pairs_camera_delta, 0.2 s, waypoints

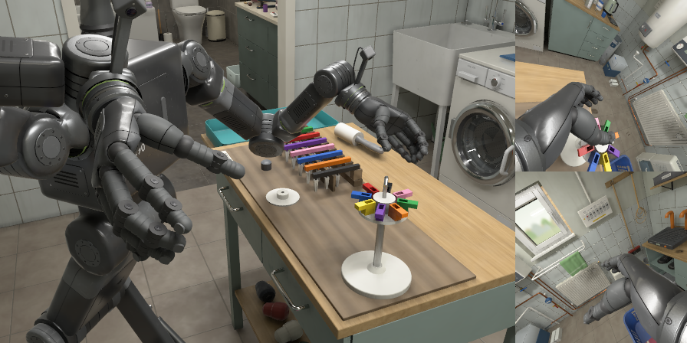R -44 20 426, 85 51 -11, -34 38 -86, 96, tips 15 -12 123, 21 106 124, 4 106 125, -13 107 122, -28 104 102. L 295 -46 989, 12 79 -60, -93 -11 -34, 70, tips 15 -4 124, 21 -89 125, 4 -90 125, -12 -90 122, -28 -94 108. Base. Camera 724, -3 -88 -47

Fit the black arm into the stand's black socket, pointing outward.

R: position x=+0 y=+0 z=+0 rotation rx=+0.1 ry=+0.0 rz=+0.1 | L: position x=-8 y=-12 z=+52 rotation rx=+3.7 ry=-10.3 rz=-8.8 grip=-23 thumb thumb_x=+0 thumb_y=-14 thumb_z=+0 index index_x=+0 index_y=+12 index_z=+0 middle middle_x=+0 middle_y=+12 middle_z=+0 ring ring_x=+0 ring_y=+12 ring_z=+0 little little_x=+0 little_y=+11 little_z=+2
